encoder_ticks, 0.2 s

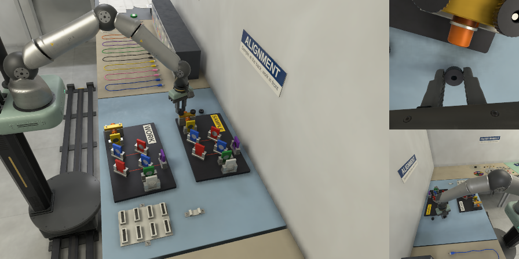R joints -10 60 -28 75 31 52 44, 669 -70 32, 1 0 -100, -94 -35 -1, 25. Torso joints 576. Base. Camera 394 -1095 869, 24 70 -67, 96 -27 7
1938,2729,1732,2902,2400,2643,2552,25,576,0,0,2048

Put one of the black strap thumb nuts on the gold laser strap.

1953,2649,1758,3019,2365,2593,2400,0,576,0,0,2048
